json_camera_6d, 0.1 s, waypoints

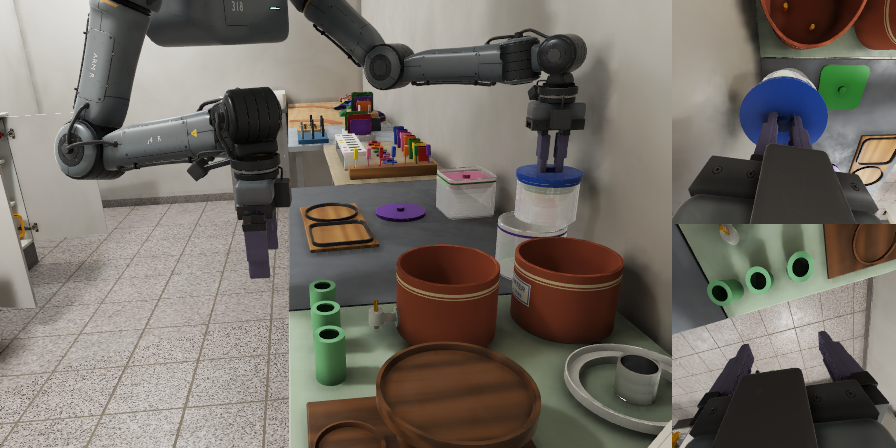R -108 46 773, 4 94 34, 0 34 -94, 94. L 421 -115 1013, 4 94 34, -99 0 10, 20. Base. Camera 488, -4 -94 -34
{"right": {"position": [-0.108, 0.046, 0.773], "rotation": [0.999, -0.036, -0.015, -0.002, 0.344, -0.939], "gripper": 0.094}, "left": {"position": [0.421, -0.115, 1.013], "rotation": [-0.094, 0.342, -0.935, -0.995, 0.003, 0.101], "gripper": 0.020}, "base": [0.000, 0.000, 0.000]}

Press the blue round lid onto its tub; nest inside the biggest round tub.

{"right": {"position": [-0.108, 0.046, 0.773], "rotation": [0.999, -0.035, -0.017, -0.004, 0.344, -0.939], "gripper": 0.094}, "left": {"position": [0.413, -0.115, 1.024], "rotation": [-0.091, 0.341, -0.936, -0.995, 0.005, 0.098], "gripper": 0.014}, "base": [0.000, 0.000, 0.000]}
